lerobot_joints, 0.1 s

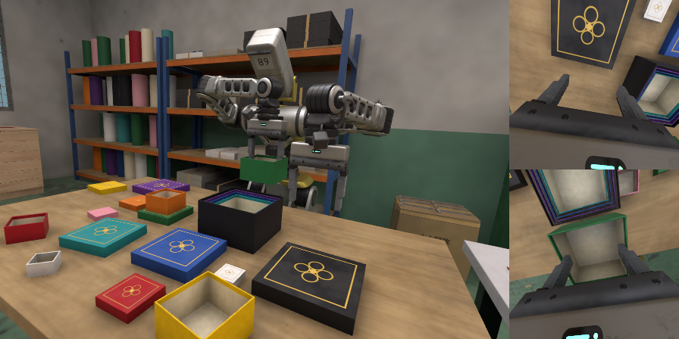R joints 109 -10 -97 70 -68 87 -101, 400 130 983, 0 0 -100, 0 -100 0, 84. L joints 92 43 -86 62 89 -96 20, 560 331 938, 0 0 -100, 1 -100 0, 88. Torso joints 353. Base. Camera 1082 462 1097, -87 -46 -19, -48 87 5
{"right_j1.pos": 109.4, "right_j2.pos": -10.3, "right_j3.pos": -97.4, "right_j4.pos": 70.0, "right_j5.pos": -68.2, "right_j6.pos": 86.6, "right_j7.pos": -101.4, "right_grip.pos": 77, "left_j1.pos": 92.4, "left_j2.pos": 42.5, "left_j3.pos": -85.9, "left_j4.pos": 62.3, "left_j5.pos": 88.7, "left_j6.pos": -95.7, "left_j7.pos": 20.2, "left_grip.pos": 80, "t1.pos": 353.0, "forward.pos": 0.0, "left.pos": 0.0, "turn_left.pos": 0.0}

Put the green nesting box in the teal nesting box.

{"right_j1.pos": 109.0, "right_j2.pos": -11.5, "right_j3.pos": -97.6, "right_j4.pos": 68.4, "right_j5.pos": -68.7, "right_j6.pos": 86.3, "right_j7.pos": -101.7, "right_grip.pos": 80, "left_j1.pos": 92.4, "left_j2.pos": 42.6, "left_j3.pos": -85.9, "left_j4.pos": 62.3, "left_j5.pos": 88.7, "left_j6.pos": -95.6, "left_j7.pos": 20.2, "left_grip.pos": 80, "t1.pos": 353.0, "forward.pos": 0.0, "left.pos": 0.0, "turn_left.pos": 0.0}
